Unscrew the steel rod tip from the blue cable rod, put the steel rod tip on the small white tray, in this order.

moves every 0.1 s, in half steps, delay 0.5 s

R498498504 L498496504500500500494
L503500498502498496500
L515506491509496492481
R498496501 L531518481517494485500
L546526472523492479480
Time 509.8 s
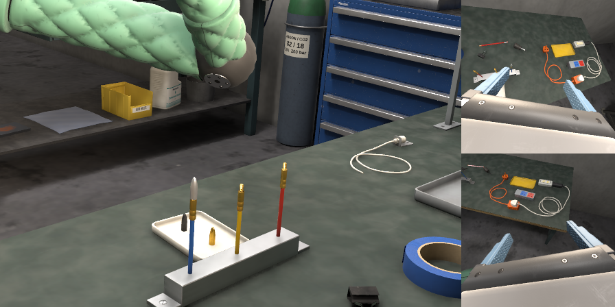C520 R289514374564563456461478411110e178554466 L468514439513568428406486469110e503560562

L557538463527492479500
L563550457525494480478
L565560456523496484500
L558566461523498491480
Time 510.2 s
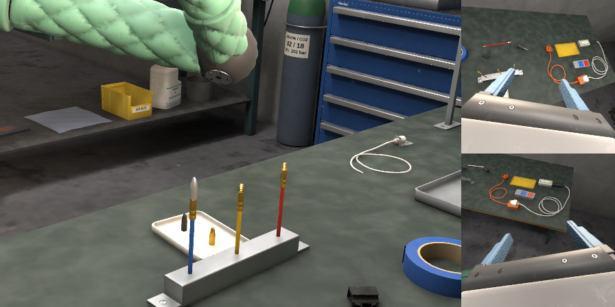C520 R289514374564563456461478411110e178554467 L471515437518571432406492467091e503558562

L549574466523500500500
L539584472528502511500
L528584481536502521500
L515578491541502529500
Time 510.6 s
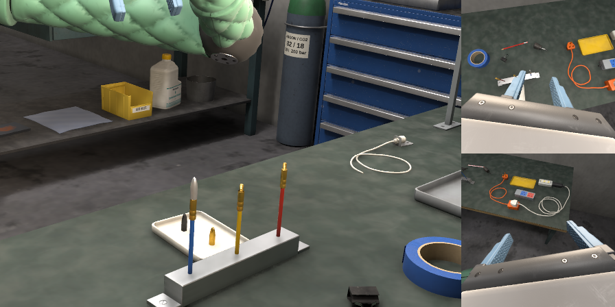C520 R289514374564563456461478411110e178554466 L484526428532579447408512463049e505548559

L506562499539502530500
L500544504534502526500
L497530507527502521500
L497518507519502516500
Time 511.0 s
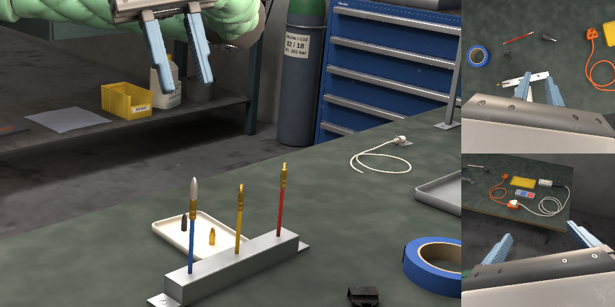C520 R289514374564563456461478411110e178554466 L494544421528589464407516467030e505542556

L497508507513500511500
L498504504509500507500
hold
hold
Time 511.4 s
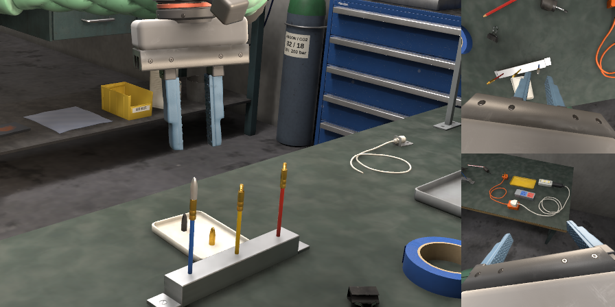C520 R289514374564563456461478411110e178554466 L496557420508599491404505471030e505530549

hold
hold
L498496504
L496494505
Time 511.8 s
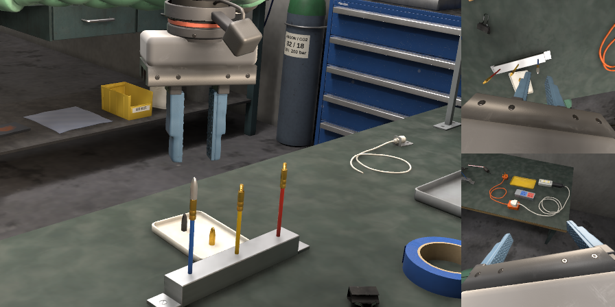C520 R289514374564563456461478411110e178554467 L496560420501600500404501472030e504524546

L496492505
L496492505
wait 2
L499498503501502502497
L499506503501506502500
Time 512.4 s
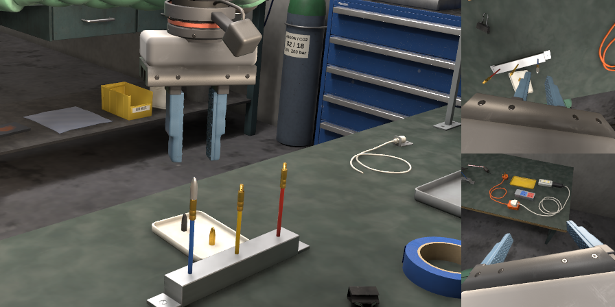C520 R289514374564563456461478411110e178554467 L496560420501600500404501472030e504524546

L501514502500510500500
L501522502499516498495
L501526502500520500492
L499528503500518500500
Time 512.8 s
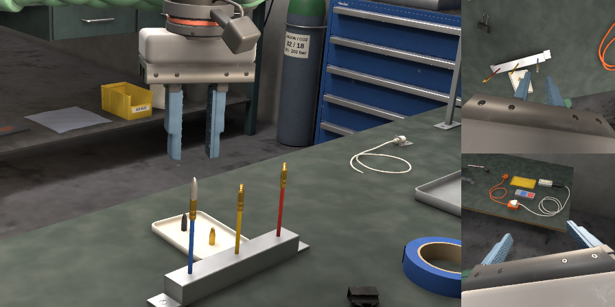C520 R289514374564563456461478411110e178554467 L495559421500600500404500472030e504524546

L498528504500516500500
L498520504500510500500
L499510503
L499500503498502501500
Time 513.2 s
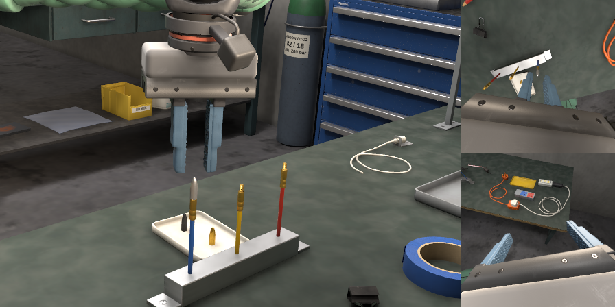C520 R289514374564563456461478411110e178554467 L496564420500600500402500481019e504525546

hold
L498496504499500498500
L497496502499500498481
L497496502500500500500
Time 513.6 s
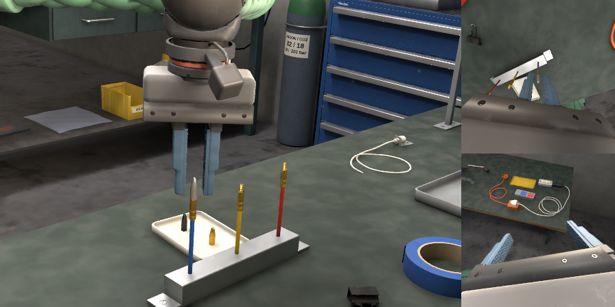C520 R289514374564563456461478411110e178554467 L496570420500600500400500491019e504526547

hold
hold
hold
hold
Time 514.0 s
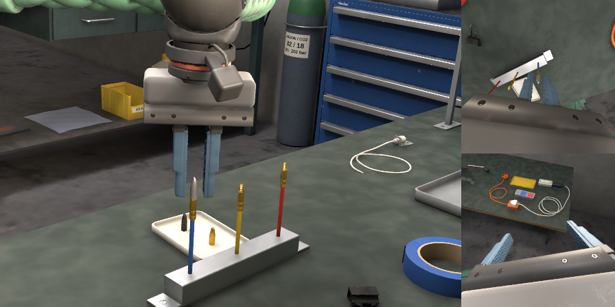C520 R289514374564563456461478411110e178554467 L496570420500600500400500491019e504527547

L498496504500454500500
L498496504500408500500
L498496504500392500500
L498496504500388500500
L498496504500390500500e499486487
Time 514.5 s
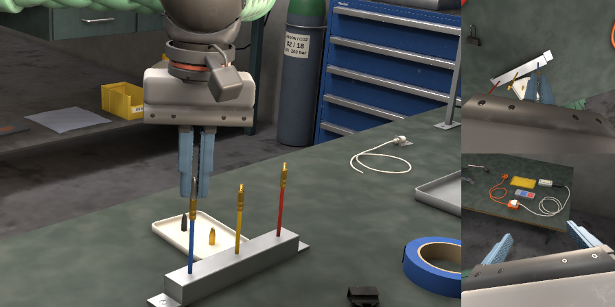C520 R289514374564563456461478411110e178554467 L496570420500600500400500491007e504527547

L498496504500390500500
L498496504500388500500
L498496504500390500500
L498496504500388500500
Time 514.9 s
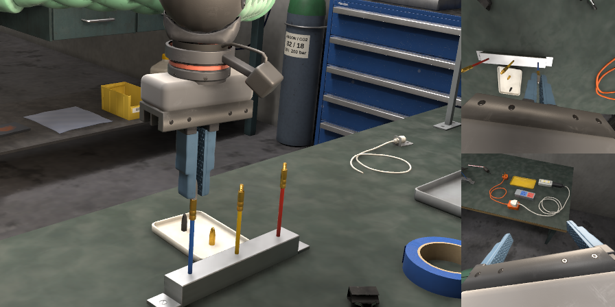C520 R289514374564563456461478411110e178554467 L496570420500600500426500432007e504527547

L498496504501388502500
L498496504501388502500
L498496504500392500500
L498496504500390500500
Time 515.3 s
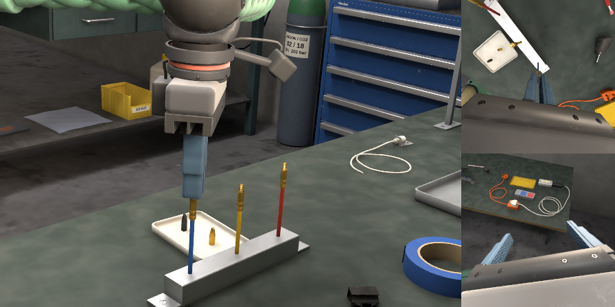C520 R289514374564563456461478411110e178554467 L496570420500600500499500400007e504527547

L498496504500390500500e499486487
L498496504500392500500
L498496504501390502500
L498496504501388502500
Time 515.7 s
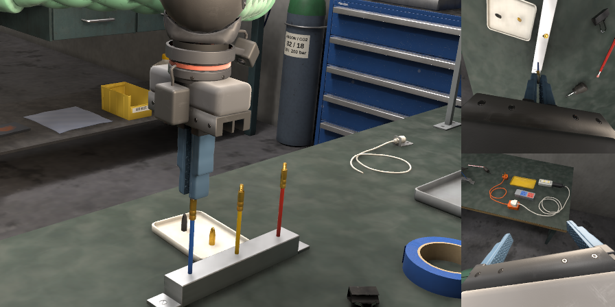C520 R289514374564563456461478411110e178554467 L496570420500600500574500433007e504527547

L498496504500390500500
L498496504500388500500
L498496504500388500500
L498496504500390500500
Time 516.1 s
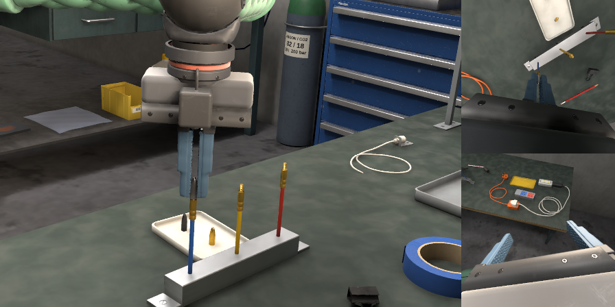C520 R289514374564563456461478411110e178554467 L496570420500600500600500510007e504527547

L498496504500388500500
L498496504500390500500
L498496504500388500500e500490488
L498496504500390500500
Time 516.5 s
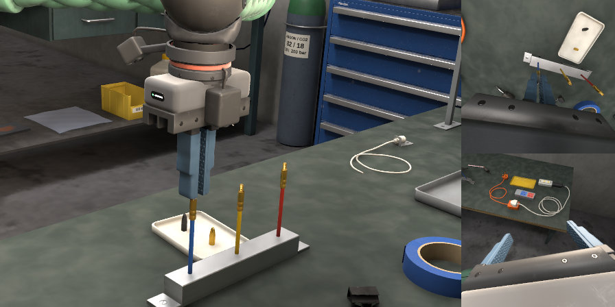C520 R289514374564563456461478411110e178554467 L496570420500600500560500580007e504527547

L498496504500388500500
L498496504500388500500
L498496504500396500500
L498496504500436500500
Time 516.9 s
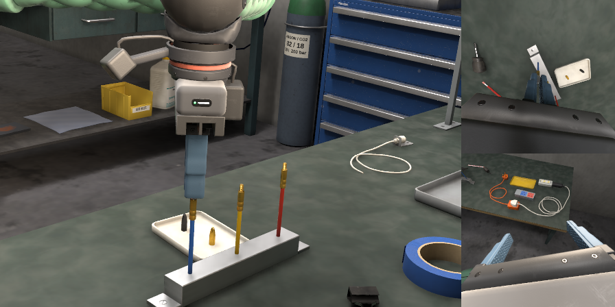C520 R289514374564563456461478411110e178554467 L496570420500600500482500598007e504526547

L498496504500476500500
hold
hold
L498496501500498500510
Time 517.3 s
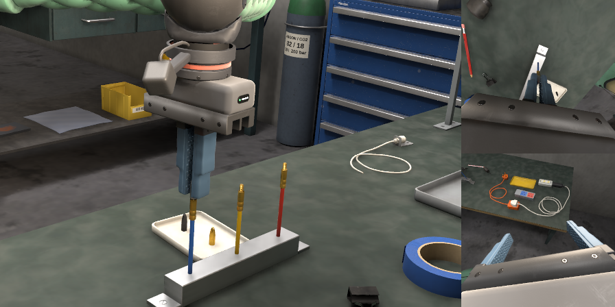C520 R289514374564563456461478411110e178554466 L496570420500600500415500553007e504527547

L498496501500502500509
L498496501500540500500
L499496503500586500500
L498494504500608500500
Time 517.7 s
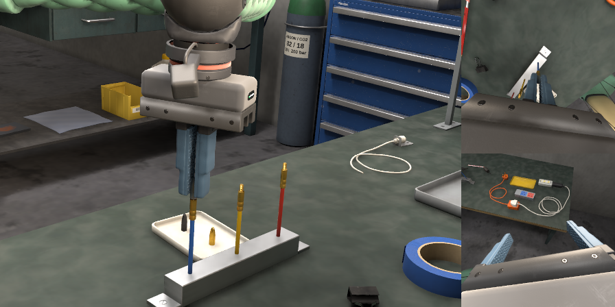C520 R289514374564563456461478411110e178554467 L496570420500600500406500535007e504527547

L498494504500612500500
L498496504500610500500
L498496504500610500500
L499496503500612500500
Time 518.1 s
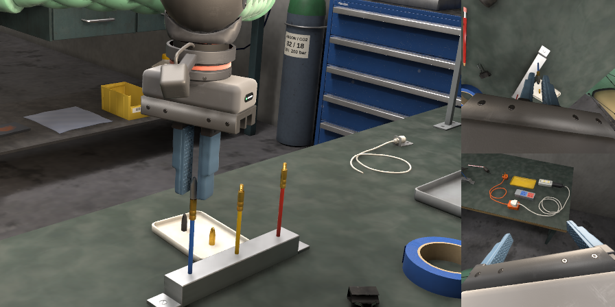C520 R289514374564563456461478411110e178554466 L496570420500600500415500553016e504527547

L499496503500612500500
L498496504500610500500e499488487
L498496504500610500500
L497498502500610500500
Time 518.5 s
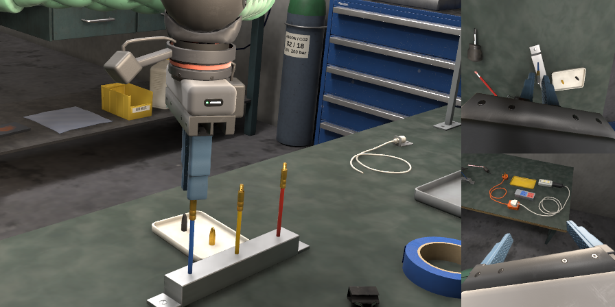C520 R289514374564563456461478411110e178554467 L496570420500600500482500598016e504526547

L498494501500610500500
L498494504500610500500
L498496504500610500500
L498496504500610500500
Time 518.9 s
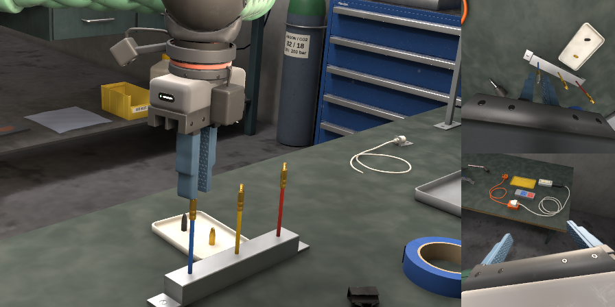C520 R289514374564563456461478411110e178554466 L496570420500600500561500579016e504527547

L499494503500610500500
L499496503500612500500
L498496504500612500500
L498496504500612500500
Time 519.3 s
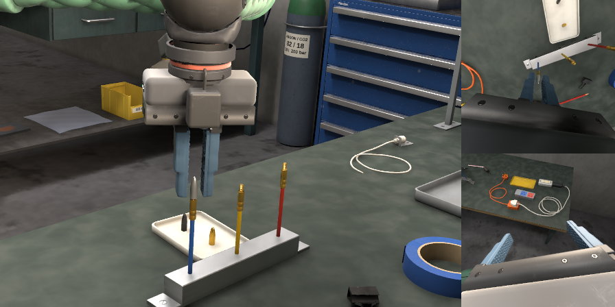C520 R289514374564563456461478411110e178554466 L496570420500600500600500508016e504526546

L498494504500612500500
L499496503500612500500e499488487
L499496503500610500500
L498498504500612500500
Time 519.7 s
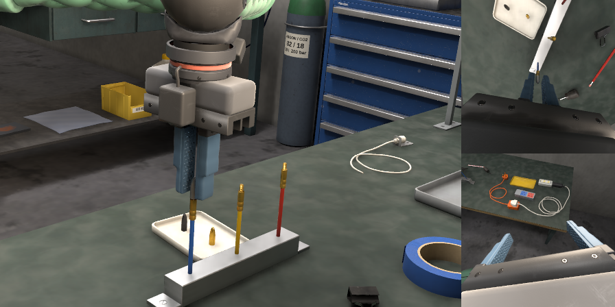C520 R289514374564563456461478411110e178554466 L496570420500600501573500432016e504526546

L497494502498610501500
L498496504498608501500
L499496503500608500500
L499496503499612498500
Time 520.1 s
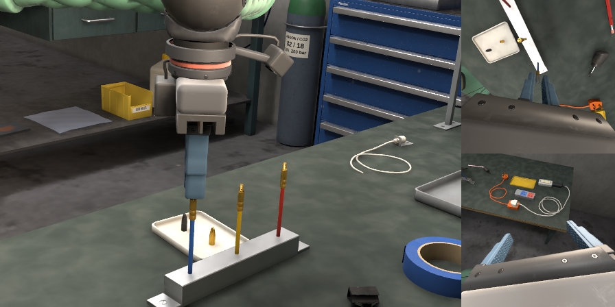C520 R289514374564563456461478411110e178554466 L496570420500600501499501400016e504526546

L498494501499606498484
L498496504500570500500
L498496504500520500500
L498496504500462500500
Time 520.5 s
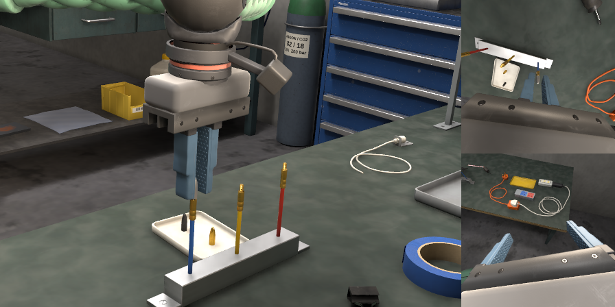C520 R289514374564563456461478411110e178554467 L496570420500600500426500433016e504527547

L498496504500414500500
L498496504500394500500
L498496504500390500500
L498496504500390500500e499488487
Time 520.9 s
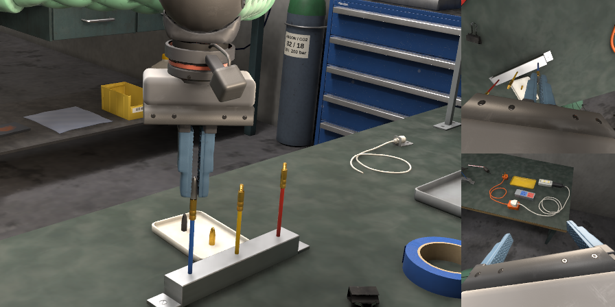C520 R289514374564563456461478411110e178554467 L496570420500600500401500489007e504526547

L498496504500390500500
L498496504500392500500
L497496502500390500500
L497496502500392500500
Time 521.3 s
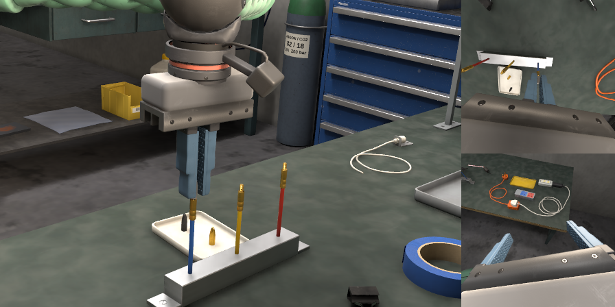C520 R289514374564563456461478411110e178554466 L496570420500600500426500432007e504526547

L497496502500390500500
L497496502500390500500
L498496501500388500500
L498496501500388500500
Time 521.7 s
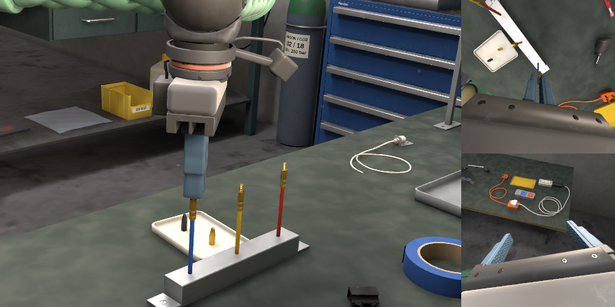C520 R289514374564563456461478411110e178554467 L496570420500600500500500400007e504527547

L498496501498390501500
L498496501497388499500
L498496501499388498500e500490488
L498496501500390500500
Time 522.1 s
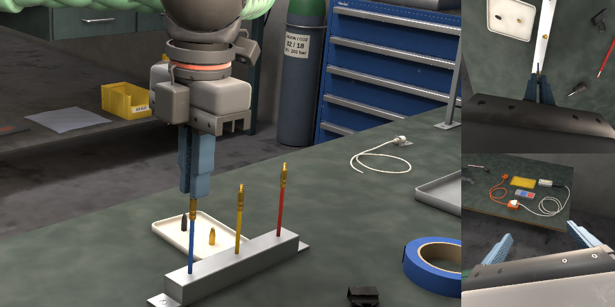C520 R289514374564563456461478411110e178554466 L496570420500600501574500433007e504526546

L498496501500384500500
R498498504 L498496501499386498500
L498496501499388498500
L500496500498390501500
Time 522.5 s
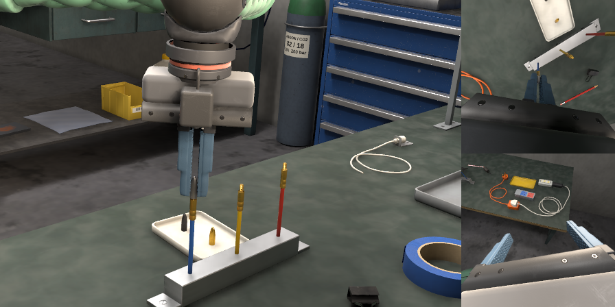C520 R289514374564563456461478411110e178554466 L496570420500600500600500509007e504526547

L500496500498390501500
L501496502499390498500
L501496502499388498500
L499496503499390498500
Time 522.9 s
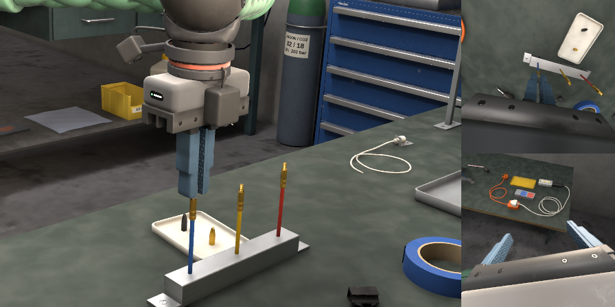C520 R289514374564563456461478411110e178554467 L496570420500600501560499580007e504526546

L499496503499392498500
L499496503500388500500
L499496503500396500500
L499496503499436498500
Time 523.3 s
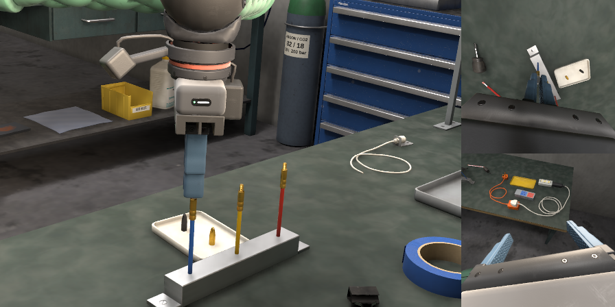C520 R289514374564563456461478411110e178554467 L496570420500600500481500598007e504526546

hold
L499496503500496500500
hold
hold
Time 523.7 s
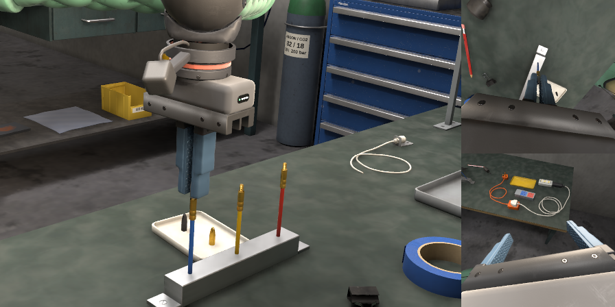C520 R289514374564563456461478411110e178554467 L496570420499600500415500552007e504526547

L499496503500498500510
L499496503500502500509e499488487
L499496503499542498500
L498496504499586498500
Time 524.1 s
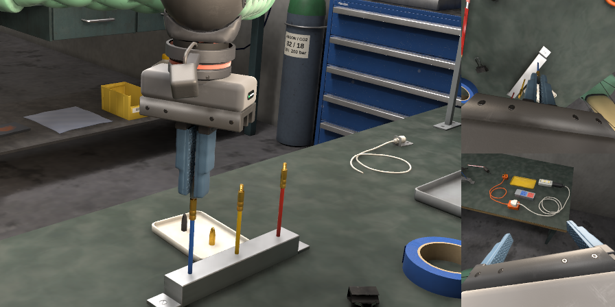C520 R289514374564563456461478411110e178554467 L496570420500600500406500535007e504526547

L497492502500608500500
L498494504500610500500
L498496504500610500500
L499498503500612500500
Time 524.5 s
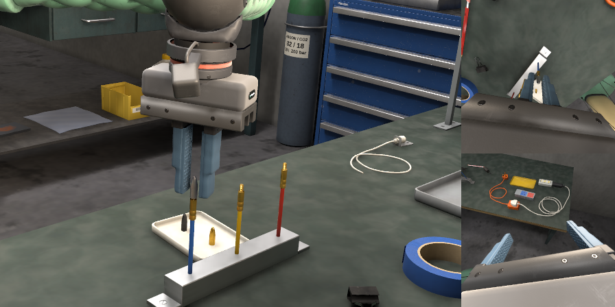C520 R289514374564563456461478411110e178554467 L496570420500600500408500538016e504527547

L499496503500612500500
L498494504500610500500
L498494504500612500500
L498496504500610500500
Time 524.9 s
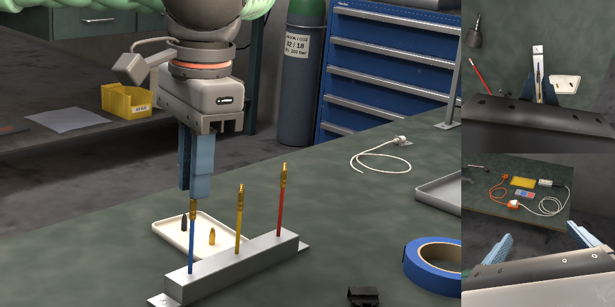C520 R289514374564563456461478411110e178554467 L496570420500600500462500593016e504527547

L498496504500610500500
L498496501500608500500e499488487
L499496503500610500500
L498498504500612500500
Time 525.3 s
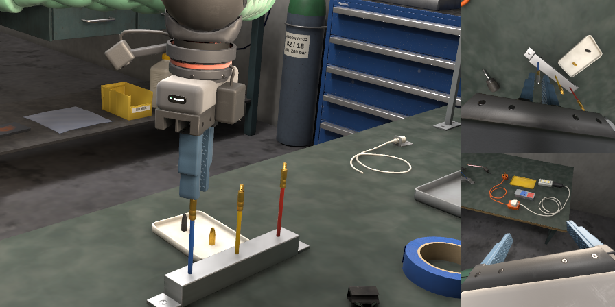C520 R289514374564563456461478411110e178554467 L496570420500600500543500590016e504526547

L497494502500610500500
L498496504500612500500
L499494503500610500500
L499494503500610500500
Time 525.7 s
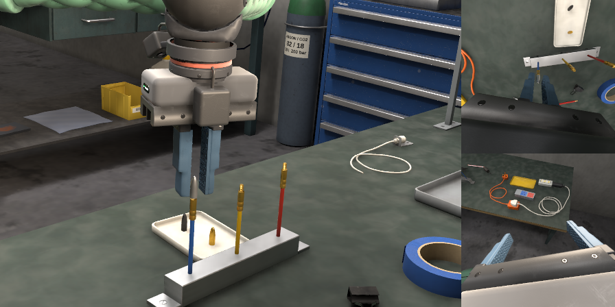C520 R289514374564563456461478411110e178554467 L496570420500600500596500529016e504527546

L498496504499612498500
L498498504500612500500
L498496504500612500500
L498494501498610501500
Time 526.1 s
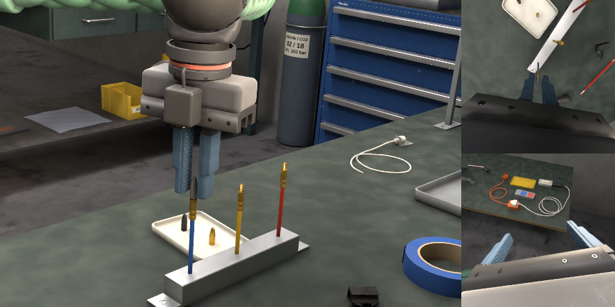C520 R289514374564563456461478411110e178554467 L496570420500600501586501449016e504526546

L498496504500610500500
L498496504500610500500
L499496503500610500500
L499496503498612501500
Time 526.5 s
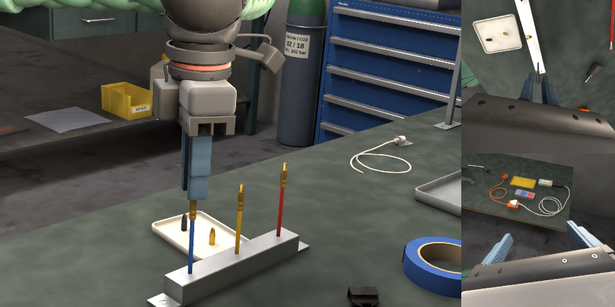C520 R289514374564563456461478411110e178554467 L496570420500600501519501402016e504526546

L498496504498610501500e498490489
L498496504499602498484
L498496504499568498500
L498494501500524500500
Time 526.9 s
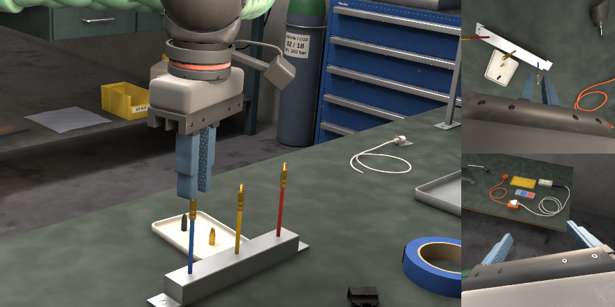C520 R289514374564563456461478411110e178554467 L496570420500600501440500420016e504526546

L499496503500464500500
L499496503500414500500
L499496503500390500500
L499496503500390500500
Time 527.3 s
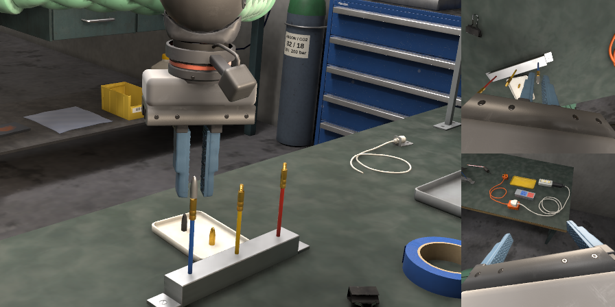C520 R289514374564563456461478411110e178554466 L496570420500600500401500484015e504527547

L499496503500390500500
L499496503500390500500e499486487
L499496503500390500500
L498496501500388500500
